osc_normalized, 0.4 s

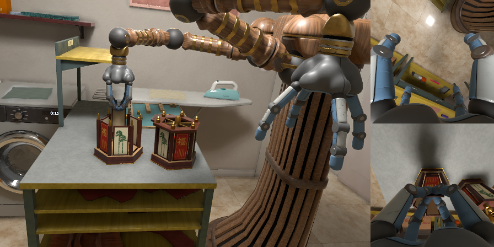R 732 66 188, -3 4 -100, -86 51 4, 5, tips 0 -12 177, 11 -1 176, -1 12 177, -13 1 177. L 202 656 340, 0 0 -100, 0 -100 0, 195, tips 0 110 179, 110 0 179, 0 -110 179, -110 0 179. Base. Camera 511 1218 544, -6 -94 -33, -99 2 10

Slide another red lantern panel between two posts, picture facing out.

[-0.002, 0.002, -0.060, 0.000, 0.000, 0.000, 1.00, -0.006, -0.001, -0.005, 0.000, 0.006, 0.000, 0.000, 0.000, 0.000, 0.000, 0.000, 0.000, 0.000, 0.000, 0.000, 0.000, 0.000, 0.000, -1.00, 0.000, 0.000, 0.000, 0.000, 0.000, 0.000, 0.000, 0.000, 0.000, 0.000, 0.000, 0.000, 0.000, 0.000, 0.000]
